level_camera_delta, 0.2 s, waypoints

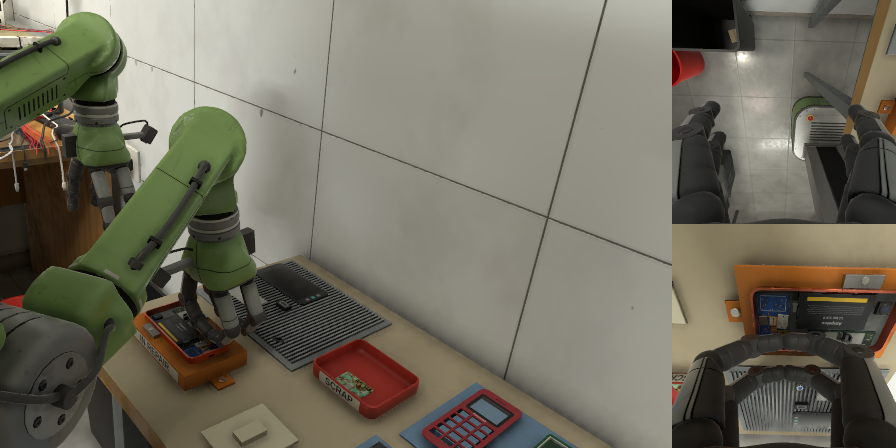R -101 438 621, 8 99 6, -71 2 70, 0, tips 18 -6 130, 18 6 130, -18 6 130, -18 -6 130. L -322 379 818, 0 100 0, 68 0 -73, 126, tips 18 74 147, 18 -74 147, -18 -74 147, -18 74 147. Base. Camera 1205, 4 40 92, 99 -10 0

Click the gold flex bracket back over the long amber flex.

R501498500500498499500t500499500i500500500m500501500r500499500 L500500500500500500500 B500499500
